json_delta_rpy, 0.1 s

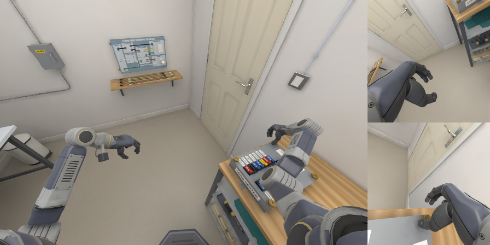R 574 -570 84, 0 0 -100, 98 -18 0, 46, tips 17 11 125, 23 71 125, 6 72 125, -10 40 66, -21 39 59. L 470 240 138, 0 0 -100, -62 78 0, 35, tips 15 -22 125, 24 -72 125, 6 -72 125, -10 -41 66, -21 -39 59. Base. Head -3 43. Camera 116 -4 672, 73 -4 -68, -5 -100 0

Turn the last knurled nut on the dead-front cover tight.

{"right": {"position": {"x": 2.7, "y": -4.0, "z": 1.0}, "grip": 0.37, "thumb": {"thumb_x": -0.6, "thumb_y": 2.0, "thumb_z": -1.1}}}
